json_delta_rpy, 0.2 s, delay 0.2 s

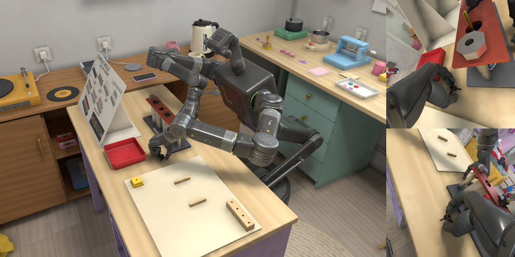R 422 48 20, 0 0 -100, 80 60 0, 30, tips 14 25 124, 24 70 125, 6 69 125, -10 40 62, -21 40 57. L 612 148 17, 0 0 -100, -51 86 0, 30, tips 15 -25 124, 24 -69 125, 7 -70 125, -10 -41 62, -22 -40 56. Base. Camera 1010 1127 878, -40 -72 -57, -88 48 0

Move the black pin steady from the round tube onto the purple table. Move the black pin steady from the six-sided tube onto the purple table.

{"right": {"position": {"x": 0.5, "y": -1.2, "z": 18.2}, "grip": 0.32, "ring": {"ring_x": 0.0, "ring_y": 0.0, "ring_z": 1.0}}, "left": {"position": {"x": -0.4, "y": -1.0, "z": 16.9}, "grip": 0.32}}
